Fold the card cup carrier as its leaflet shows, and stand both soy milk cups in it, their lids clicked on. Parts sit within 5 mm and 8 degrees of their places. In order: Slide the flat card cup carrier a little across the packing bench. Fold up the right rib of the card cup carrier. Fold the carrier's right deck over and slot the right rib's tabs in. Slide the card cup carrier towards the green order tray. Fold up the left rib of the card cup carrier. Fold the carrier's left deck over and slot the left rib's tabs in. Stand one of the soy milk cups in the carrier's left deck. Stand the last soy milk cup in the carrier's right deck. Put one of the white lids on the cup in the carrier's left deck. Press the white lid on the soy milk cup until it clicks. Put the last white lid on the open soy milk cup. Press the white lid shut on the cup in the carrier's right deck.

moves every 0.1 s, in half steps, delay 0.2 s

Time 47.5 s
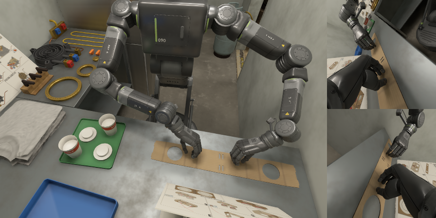C550 R530688344501594465598491481015t514532624i521562625m504563625r488563622l472565609e436633398 L582688335486593468598508480016t514469625i521438625m504438625r488437622l472435609e634614409

R481506490500486500500 L486504523502486500500t504500500
R479506488500482500500t500496501 L483502528500482502500
R477504486500480500500t500494501 L483502532500480502500t505499500
R475504486500478500500t500493501 L481504532502478500500t505498500
R476504484500478500500t500492502 L479504532502478500500t506499500
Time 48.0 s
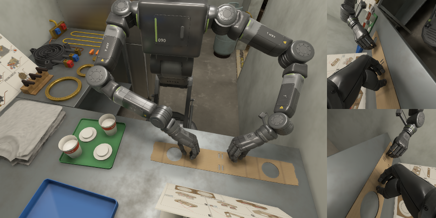C550 R526688342506594465599492495012t516535624i521562625m504563625r488563622l472565609e434629396 L579688340490593466599509495017t513470624i521438625m504438625r488437622l472435609e637611414

R478504484500478500500t500492502 L477502532502478500500t506499500
R480504486500478500500t500493502 L479504532502478500500t506499500
R483504488500480500500 L481504528500480500500
R487504489500482500500t500494501 L482502526500484502500
R489504491500486500500 L484502522502488502500t506500500
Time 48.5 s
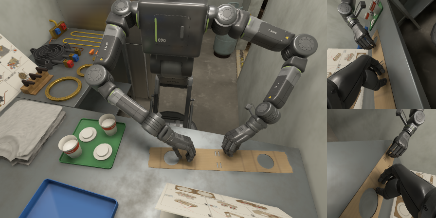C550 R522688338513594467599492514015t515532624i521562625m504563625r488563622l472565609e434629396 L575689347498593464599508514015t514468624i521438625m504438625r488437622l472435609e640607419

R491504495500490500500 L485502516502490502500
hold
L495504507500498500500t504501501
Rt501496501 Lt504501501
Lt504502501
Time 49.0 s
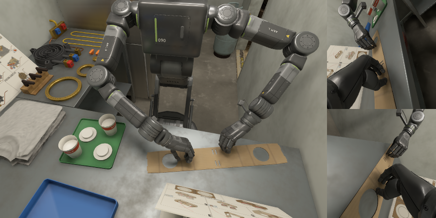C550 R521688337515593468597492522017t514530625i521562625m504563625r488563622l472565609e436629396 L573688350500593464597509521015t516468624i521438625m504438625r488437622l472435609e641606420

R496504498502498500500 L496504504
R494504497502496500500 L493504509502496500500
R489504495500492500500t501497501 L487504513502492500500
R485506491500490500500 L482506520502488500500
R485506491500488500500 L480504520502486500500t504502500
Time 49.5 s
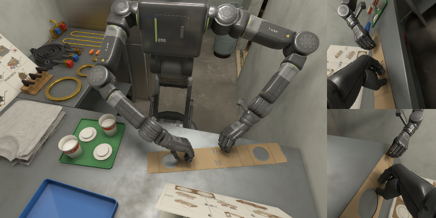C550 R521688336516594469596492525016t515531625i521562625m504563625r488563622l472565609e437629396 L572688351501593464597508524015t515468624i521438625m504438625r488437622l472435609e641605420

R487504491500488500500t501495501 L480504520502488502500
R489504493500490500500 L483504514500490502500
R493504495500494500500 L489504509
Rt501494501 Lt505500501
R496504500
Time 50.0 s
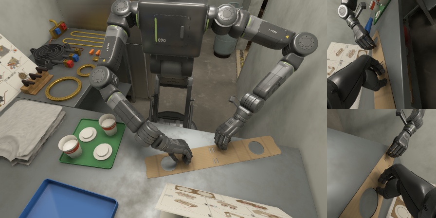C550 R519688335519594470594492534015t515532624i521562625m504563625r488563622l472565609e439630395 L568688354504593465594509533017t514470624i521438625m504438625r488437622l472435609e641607421

hold
Rt501494501 L498502502t505499500
R496496498 L498498504
R494486501502500500500 L498492502t505499500
R492470501508504501500t500498500e495476488 L504484498500504500500
R486456501519508504500t499503499 L509478493500510500500t499500500
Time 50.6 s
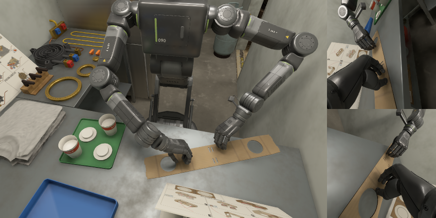C550 R518687335519594471594492534020t516527625i521562625m504563625r488563622l472565609e439629395 L568688354504594465594508533016t518469625i521438625m504438625r488437622l472435609e641607421

R476454500529512509500t499504499 L517482488500514500500t497500500
R470462501537514512500t499504500 L522490484500516500500t496500500
R472468501535514513500t500502500 L520494484500516500500
R478476500527510509500 L513496489500512500500
R486486501515506505500 L504496496500508500500
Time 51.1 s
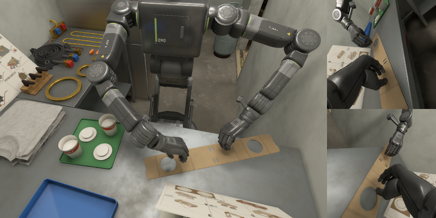C550 R512678335509599495597492521016t515531625i521562625m504563625r488563622l472565609e440620391 L573685350500594465597508522016t515469625i521438625m504438625r488437622l472435609e642604421

hold
hold
R498498502
hold
Rt500498500i500504501m500498499
Rt500487502i499516503m500489491r500493495l501498499
